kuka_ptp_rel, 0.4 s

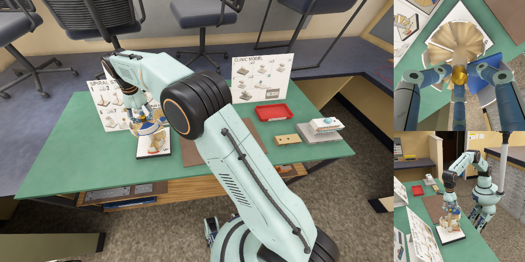R joints -38 45 55 -4 75 -158, 504 390 235, -1 0 -100, -96 -28 1, 27, tips 0 -21 147, 18 11 147, -19 11 147. Torso joints 285. Base. Camera 44 201 726, 58 -8 -81, -13 -99 0

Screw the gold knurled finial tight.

GRIP(5.6)
SET_thumb({thumb_x 0.0, thumb_y 10.2, thumb_z -4.3})
SET_index({index_x -13.3, index_y -7.3, index_z -7.4})
SET_middle({middle_x 13.2, middle_y -7.9, middle_z -7.8})
